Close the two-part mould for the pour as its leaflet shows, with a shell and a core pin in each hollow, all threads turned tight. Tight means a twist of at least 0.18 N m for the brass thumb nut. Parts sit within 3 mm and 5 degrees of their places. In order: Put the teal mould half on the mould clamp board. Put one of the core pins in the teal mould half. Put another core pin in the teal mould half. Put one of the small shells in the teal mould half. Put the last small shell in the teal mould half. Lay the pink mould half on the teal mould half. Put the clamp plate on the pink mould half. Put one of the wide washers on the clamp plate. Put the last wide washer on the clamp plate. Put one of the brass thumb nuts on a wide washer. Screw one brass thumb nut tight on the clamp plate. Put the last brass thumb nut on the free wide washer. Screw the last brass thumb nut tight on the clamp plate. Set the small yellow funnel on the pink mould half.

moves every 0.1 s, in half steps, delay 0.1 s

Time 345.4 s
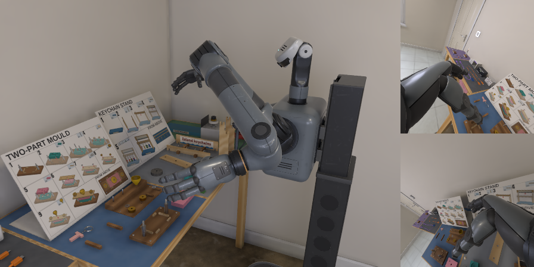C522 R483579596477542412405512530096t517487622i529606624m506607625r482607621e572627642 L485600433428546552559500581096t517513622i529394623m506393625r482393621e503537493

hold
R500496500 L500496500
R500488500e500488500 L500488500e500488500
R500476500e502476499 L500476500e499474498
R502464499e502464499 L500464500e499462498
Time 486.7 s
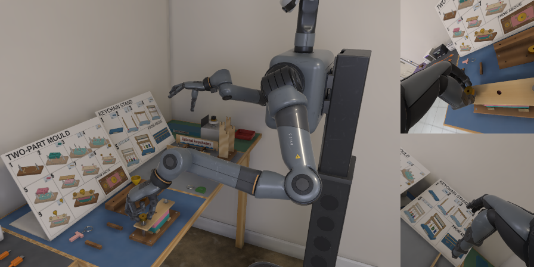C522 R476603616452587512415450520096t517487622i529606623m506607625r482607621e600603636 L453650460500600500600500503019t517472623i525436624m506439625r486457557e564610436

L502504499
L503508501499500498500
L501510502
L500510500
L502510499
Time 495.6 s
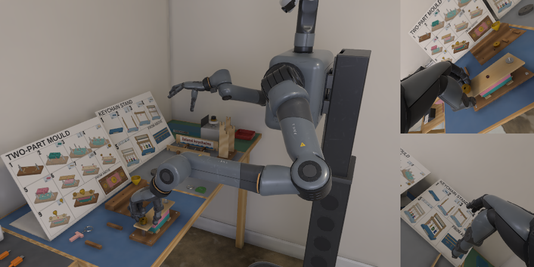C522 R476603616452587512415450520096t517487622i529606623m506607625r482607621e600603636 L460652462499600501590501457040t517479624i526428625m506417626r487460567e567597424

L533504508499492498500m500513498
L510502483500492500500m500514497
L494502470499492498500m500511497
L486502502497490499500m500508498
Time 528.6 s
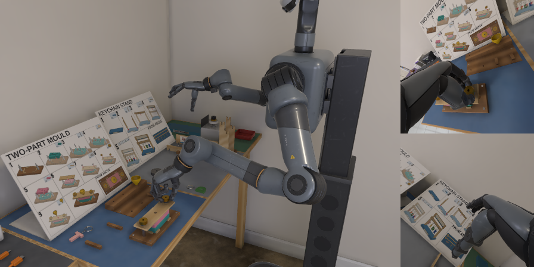C522 R476603616452587512415450520096t517487622i529606623m506607625r482607621e600604636 L468652491500600501599500485018t517472623i525436625m506439624r486458556e563604429

L501500502500564500500e459422435
L500500500502562499500
L500500500502562499500
L501500502500562500500t501491498i500506498
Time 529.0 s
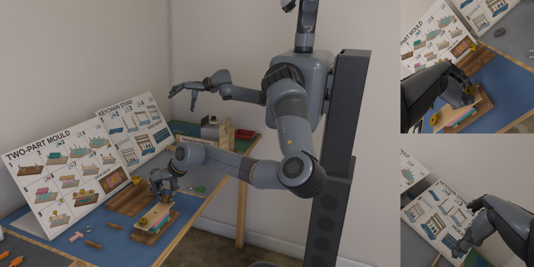C522 R476603616452587512415450520096t517487622i529606623m506607625r482607621e600604636 L468652491501600501584500446018t517472623i525436625m506440624r486458556e555590419

L501500502499560498500t501490497i499507498
L501500502499536498500t501493499i500505499m500502499
hold
L500500500502502499500t501491498
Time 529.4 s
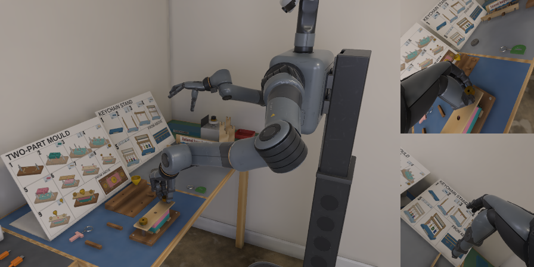C522 R476604616452587512415450520096t517487622i529606623m506607625r482607621e600604636 L468652491501600501557500418018t517473623i525437625m506440624r486458556e541571413

L502500499t501491498
Lt501492498
Lt500494499i500504499
Lt500498500i500501500m500501500
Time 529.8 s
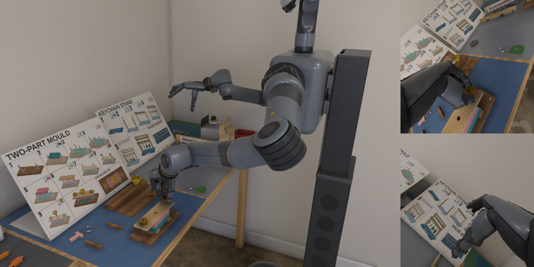C522 R476603616452587512415450520096t517487622i529606623m506607625r482607621e600604636 L468652491502600501556500417019t517473624i525436625m506439624r486458556e540570413

Lt500501500i500499500m500499500
Lt500501500i500499500
Lt500502500i500498500m500498500
Lt500502500i500498500m500497500
Lt500505500i501494500m500492500r500501502
Li501494500m500491500r500501505
Lt500503500r500501505
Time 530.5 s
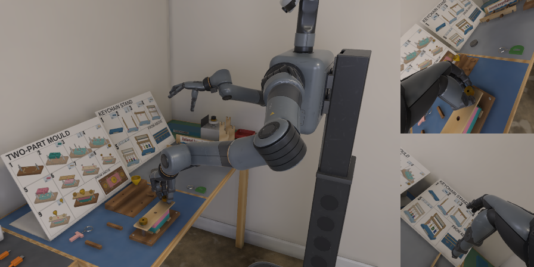C522 R476603616452587512415450520096t517487622i529606623m506607625r482607621e600604636 L468652491502600501556500417029t516477624i526431625m506433624r487458558e540570413

Lr500501506
Lr500501505
Lr500501504
Lt500499500
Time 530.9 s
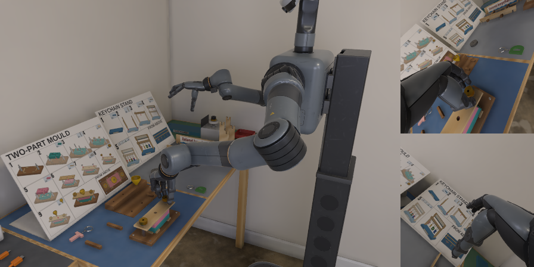C522 R476603616452587512415450520096t517487622i529606623m506607625r482607621e600604636 L468652491502600501556500417035t516479624i526428625m506428625r487460564e540570413

Lr500500501
Lr500500501
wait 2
L503500492498496501500
L511500485496492501500
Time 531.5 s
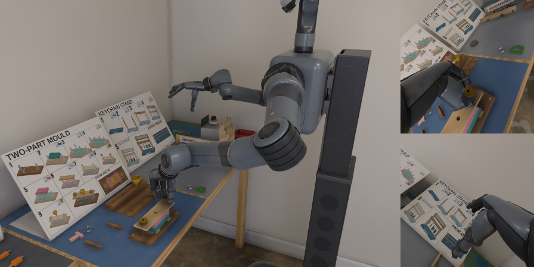C522 R476603616452587512415450520096t517487622i529606623m506607625r482607621e600604636 L468652490502600501556500417034t516478624i526428625m506428625r487460567e540570413

L539500489496490501500
L562498499498490501500
L556502499500490500500i500502499
L531502492500490500500m500513498
